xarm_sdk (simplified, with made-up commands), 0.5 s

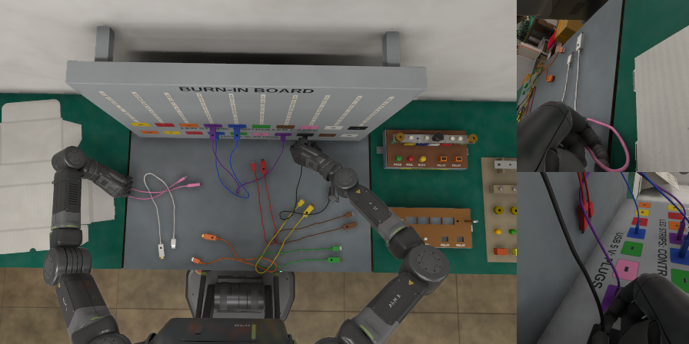R 565 -220 74, 81 0 -59, 0 100 0, 0, tips 20 38 106, 19 53 108, 7 45 63, -10 43 56, -22 42 51. L 427 365 3, 22 -27 -94, 77 64 0, 0, tips 16 -42 107, 19 -51 108, 7 -45 63, -10 -43 56, -22 -42 51. Base. Camera 307 -67 1275, 13 -1 -99, 1 -100 1
right.set_servo_cartesian([565.0, -220.0, 74.1, 179.8, 54.0, -180.0])
right.set_gripper_position(0)
right.move_thumb(20.3, 38.2, 105.9)
right.move_index(18.9, 53.3, 108.1)
right.move_middle(6.6, 45.2, 62.7)
right.move_ring(-9.8, 43.3, 55.7)
right.move_little(-22.0, 41.7, 50.9)
left.set_servo_cartesian([426.8, 365.3, 3.3, -179.8, 20.1, 129.6])
left.set_gripper_position(0)
left.move_thumb(16.3, -41.7, 107.1)
left.move_index(19.1, -50.7, 108.3)
left.move_middle(6.6, -44.9, 62.6)
left.move_ring(-10.1, -43.2, 55.8)
left.move_little(-21.8, -41.8, 51.0)
base.move(0.0, 0.0, 0.0)

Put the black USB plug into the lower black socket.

right.set_servo_cartesian([565.6, -223.1, 73.9, 179.9, 54.1, -180.2])
right.move_thumb(19.8, 52.5, 96.9)
right.move_index(22.3, 37.0, 97.6)
right.move_middle(6.6, 44.4, 63.2)
right.move_ring(-9.9, 42.7, 55.9)
right.move_little(-21.5, 41.3, 51.3)
left.set_servo_cartesian([426.9, 364.8, 3.5, -179.9, 20.1, 129.6])
left.move_thumb(19.7, -55.3, 98.0)
left.move_index(22.7, -37.6, 98.9)
left.move_middle(6.6, -44.9, 62.5)
left.move_ring(-10.2, -43.5, 55.6)
left.move_little(-21.1, -40.9, 51.8)
